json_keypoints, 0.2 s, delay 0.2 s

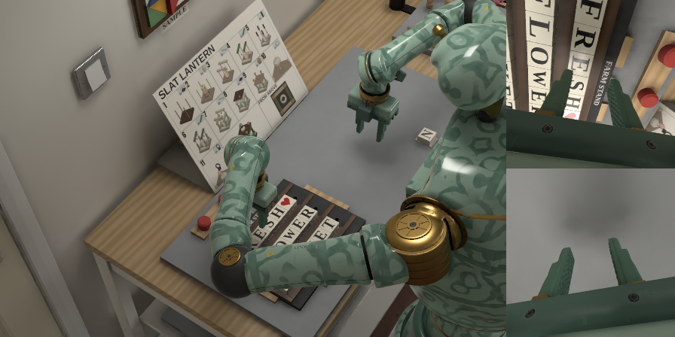R 385 -193 99, 0 0 -100, -100 0 0, 44. L 475 170 100, -1 0 -100, 100 -1 -1, 44. Base. Camera -166 949 1457, 41 -50 -76, -81 -58 -5
{"right": {"points": [384.8, -193.0, 219.5, 417.4, -192.7, 99.6, 353.4, -192.4, 99.3]}, "left": {"points": [475.8, 170.6, 219.7, 506.8, 169.9, 99.4, 443.1, 170.5, 99.9]}, "base": [0.0, 0.0, 0.000]}

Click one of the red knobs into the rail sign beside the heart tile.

{"right": {"points": [395.0, -250.8, 226.6, 427.4, -251.5, 106.7, 363.4, -251.2, 106.5]}, "left": {"points": [515.0, 126.6, 211.5, 547.3, 125.6, 91.6, 483.7, 126.1, 91.3]}}
